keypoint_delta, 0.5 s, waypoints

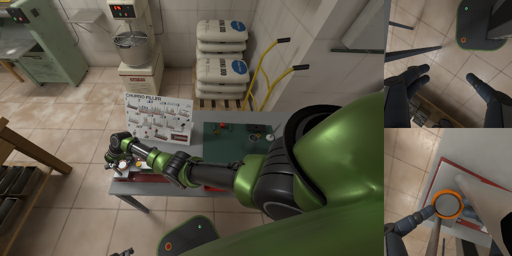R -388 849 350, -2 100 2, 88 1 48, 45, tips 0 -30 129, 12 32 131, -12 31 131. L -240 839 -79, -11 96 25, 38 27 -88, 70, tips 0 44 145, 12 -43 147, -12 -43 147. Base. Head -28 54. Camera 1731, 0 81 58, 100 0 0

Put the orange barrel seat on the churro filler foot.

R500501500495501498505501504t500497502i500503504m500503504 L500500500502501497499499505t500500500i500500500m500500500
